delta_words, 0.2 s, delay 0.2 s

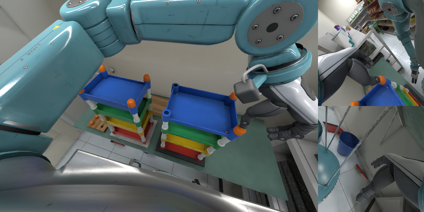R 240 859 -40, 5 100 3, -14 -2 99, 96, tips 15 -12 123, 21 106 124, 4 106 125. L 233 228 105, 4 100 -2, -91 5 41, 40, tips 15 -19 124, 21 -74 125, 4 -74 125. Base. Head 14 53. Camera 1460, 0 80 60, 100 0 0

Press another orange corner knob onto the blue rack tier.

R right 0t500500500i500500500 L left 1 down 17 away 1 tipaway 0 close 1t500500500i500500500m500500500 B500500500 E500500
